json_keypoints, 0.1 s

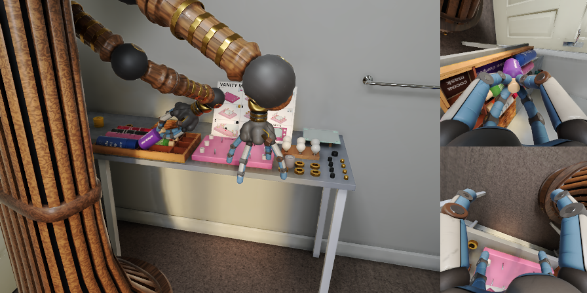R 409 -458 95, 0 0 -100, 0 100 0, 195, tips 0 -110 179, 109 0 179, 0 109 179, -109 0 179. L 436 7 125, -26 77 -58, -81 15 56, 20, tips 0 19 179, 19 0 178, 0 -20 179, -21 0 179. Base. Camera -580 -942 653, 77 50 -40, 55 -84 2
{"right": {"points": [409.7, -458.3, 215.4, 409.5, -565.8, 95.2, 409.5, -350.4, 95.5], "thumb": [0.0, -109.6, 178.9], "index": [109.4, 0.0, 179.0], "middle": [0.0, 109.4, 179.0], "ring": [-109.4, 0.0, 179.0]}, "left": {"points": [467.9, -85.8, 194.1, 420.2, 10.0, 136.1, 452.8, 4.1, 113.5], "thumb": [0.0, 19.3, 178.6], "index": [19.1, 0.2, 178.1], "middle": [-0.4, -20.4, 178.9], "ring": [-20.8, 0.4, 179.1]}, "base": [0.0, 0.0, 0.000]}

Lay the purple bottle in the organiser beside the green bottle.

{"right": {"points": [410.1, -458.4, 215.3, 409.8, -566.0, 95.1, 409.7, -350.6, 95.4]}, "left": {"points": [468.7, -86.1, 181.1, 426.7, 8.8, 119.5, 447.5, 5.1, 104.9], "thumb": [-1.0, 1.3, 168.5], "index": [-3.9, 1.7, 164.1], "middle": [-0.3, 5.7, 162.8], "ring": [7.2, -0.6, 162.1]}}
